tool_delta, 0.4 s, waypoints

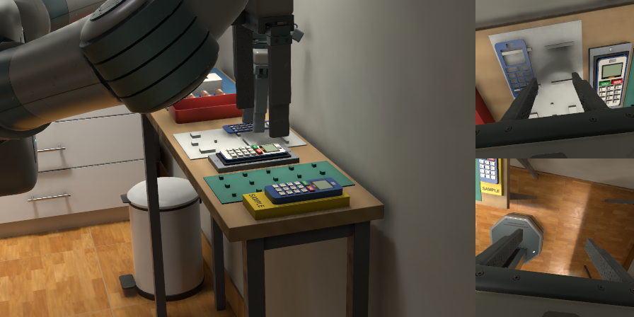R 22 301 1015, 0 100 0, 30 0 -95, 128. L 17 513 1660, -8 100 -5, 28 -2 -96, 70. Camera 555, -1 34 94, 100 3 0

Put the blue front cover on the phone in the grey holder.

R500500500500500500500 L522424514499511499500
